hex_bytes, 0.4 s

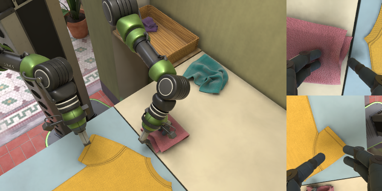R -195 663 346, 0 100 0, -53 0 85, 33, tips 0 -26 145, 12 24 147, -12 24 146. L 40 738 384, 5 100 4, -78 6 -62, 48, tips 0 33 145, 12 -32 147, -12 -32 147. Base. Camera 776, 0 79 61, 100 0 0

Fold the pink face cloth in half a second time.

800800800800800800BDE800800800800800800800800800828812866A018117FF9FE8007EC7FB80080E80180080D801800800800
